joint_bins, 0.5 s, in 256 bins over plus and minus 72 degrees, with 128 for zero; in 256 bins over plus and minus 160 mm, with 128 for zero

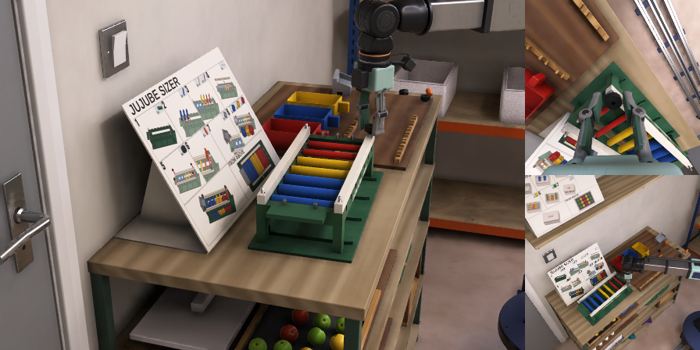R joints 36 92 114 113 0 -92 168, 606 -404 973, 0 0 -100, 41 91 0, 34. Torso joints 690. Base. Camera 1990 220 1526, -77 -50 -41, -54 84 -1

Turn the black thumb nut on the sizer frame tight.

128 128 128 128 128 128 84 91 128 128 128 128
